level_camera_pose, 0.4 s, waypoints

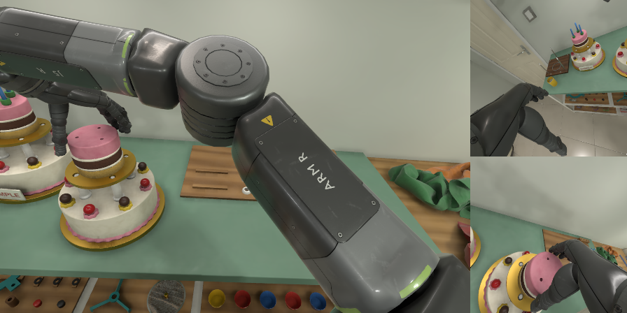R -265 262 391, 0 100 0, 52 0 85, 96, tips 15 -12 123, 21 105 124, 4 106 125, -13 106 122, -27 102 104. L -530 121 25, 0 100 0, 57 0 -82, 96, tips 15 12 123, 21 -106 124, 4 -106 125, -13 -107 122, -28 -104 102. Base. Head -35 30. Camera 477, 5 59 80, 100 -8 0
R434565348500600500552500585096t500500500i500500500m500500500r500500500l500500500 L367530256500600500557500418096t500500500i500500500m500500500r500500500l500500500 B500500500 E500500

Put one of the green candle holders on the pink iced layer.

R434557348i500501500m500501500r500501500l500503498
